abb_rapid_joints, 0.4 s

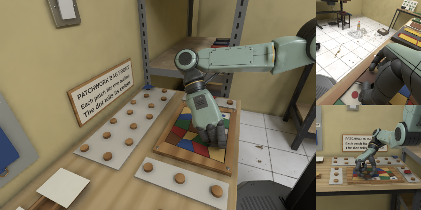R joints 15 12 73 36 -109 -88, 427 18 11, -37 5 -93, 10 99 2, 20, tips 22 29 129, 23 82 131, 8 54 76, -13 52 68. Torso joints 824. Base. Camera 606 403 384, 2 -85 -53, -100 1 -4
MoveAbsJ [15.2,11.7,72.5,36.1,-108.9,-87.8], vmax, fine, tool0;
g_MoveTo 20.0;
Set_thumb [22.2,28.9,129.3];
Set_index [22.7,82.1,131.0];
Set_middle [8.4,53.7,76.0];
Set_ring [-13.5,52.2,67.7];
Set_torso [824.2];
Set_base [0.0,0.0,0.0];

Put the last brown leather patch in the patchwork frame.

MoveAbsJ [14.4,12.0,71.3,35.8,-109.5,-89.0], vmax, fine, tool0;
g_MoveTo 4.5;
Set_thumb [22.4,36.7,126.7];
Set_index [23.9,74.4,128.4];
Set_middle [8.4,52.9,76.5];
Set_ring [-13.5,52.3,67.7];
